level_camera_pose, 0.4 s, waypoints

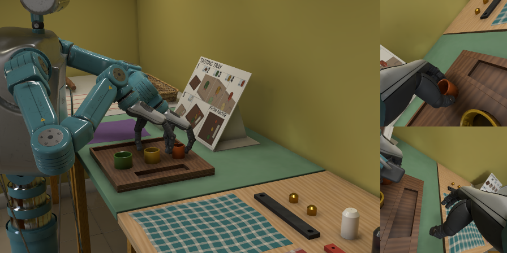R -111 470 1329, 0 100 1, 99 0 -15, 66, tips 15 6 124, 21 87 125, 4 88 126. L -44 550 1525, 0 100 0, -99 0 -15, 35, tips 15 -18 124, 21 -68 125, 5 -67 125. Base. Camera 1400, -1 30 96, 100 2 0
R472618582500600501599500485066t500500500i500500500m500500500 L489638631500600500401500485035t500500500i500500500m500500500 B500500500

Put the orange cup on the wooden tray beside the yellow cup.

L489638631500600499401500485035t500501500i500499500m500499500
